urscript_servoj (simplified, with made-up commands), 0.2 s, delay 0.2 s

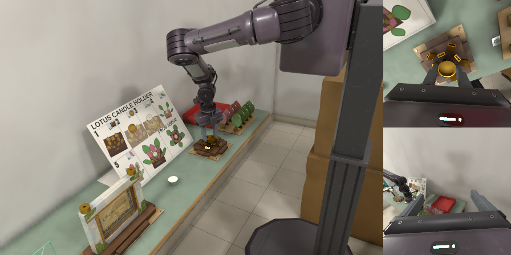R joints 73 127 -118 98 36 65 -86, 310 -530 397, 81 57 -12, 56 -82 -13, 110. L joints 78 16 -121 85 -55 -8 -50, 421 62 64, 0 0 -100, -50 -87 0, 42. Torso joints 880. Base. Camera -143 982 713, 51 -71 -48, -84 -54 -9
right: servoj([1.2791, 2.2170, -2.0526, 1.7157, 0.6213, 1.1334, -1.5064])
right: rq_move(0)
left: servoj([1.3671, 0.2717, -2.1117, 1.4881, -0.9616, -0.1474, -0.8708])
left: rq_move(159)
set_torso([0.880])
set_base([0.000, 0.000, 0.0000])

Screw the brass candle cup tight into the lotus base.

right: servoj([1.2774, 2.2182, -2.0501, 1.7173, 0.6208, 1.1332, -1.5056])
left: servoj([1.4152, 0.2415, -2.1865, 1.4990, -0.9087, -0.1060, -1.7253])
left: rq_move(181)
set_base([0.000, 0.000, -0.0001])
